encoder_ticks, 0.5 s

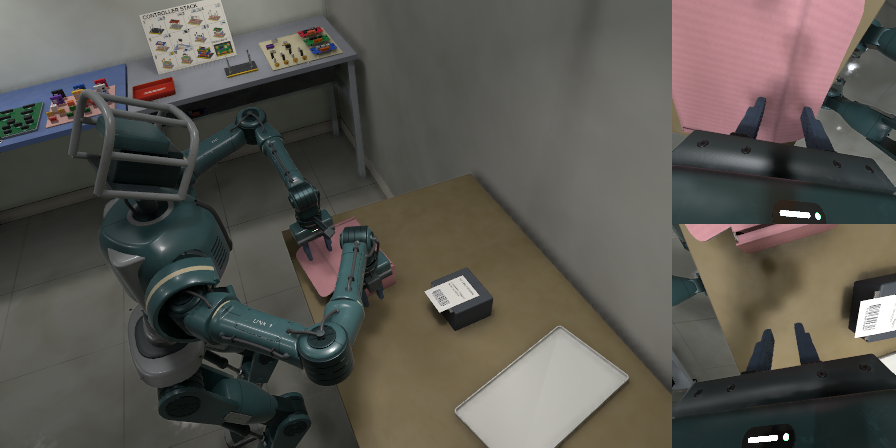R joints 100 56 -102 115 89 -81 -33, 428 -227 138, 10 1 -99, 99 3 10, 30. L joints 96 21 -105 110 88 -77 1, 386 33 90, 6 1 -100, -100 -3 -6, 50. Torso joints 366. Base. Camera 135 -969 1113, 22 71 -67, 91 -40 -12
3190,2684,888,3361,3066,1125,1677,30,3144,2283,854,3295,3047,1174,2058,50,366,0,0,2048

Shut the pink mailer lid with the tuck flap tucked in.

3190,2683,888,3359,3066,1125,1676,30,3180,2310,885,3191,3138,1127,1913,20,366,0,0,2048
